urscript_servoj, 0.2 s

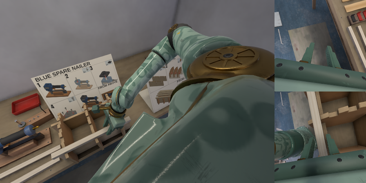R joints 67 59 -114 122 50 -39 -151, 317 -174 149, 21 43 -88, 90 -44 1, 33. L joints 36 77 -79 126 37 -82 -48, 342 412 181, 47 33 -82, 58 -82 0, 33. Torso joints 508. Base. Head -54 52. Camera 66 -61 725, 36 -51 -78, -81 -58 0
servoj([1.1634, 1.0248, -1.9908, 2.1220, 0.8786, -0.6845, -2.6276]) # right
rq_move(178) # right
servoj([0.6197, 1.3446, -1.3849, 2.1946, 0.6473, -1.4360, -0.8390]) # left
rq_move(178) # left
set_torso([0.508])
set_base([0.000, 0.000, 0.0000])
set_head([-0.9511, 0.9012])

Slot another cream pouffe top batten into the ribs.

servoj([1.1820, 1.0344, -1.9922, 2.1423, 0.8981, -0.6992, -2.6278]) # right
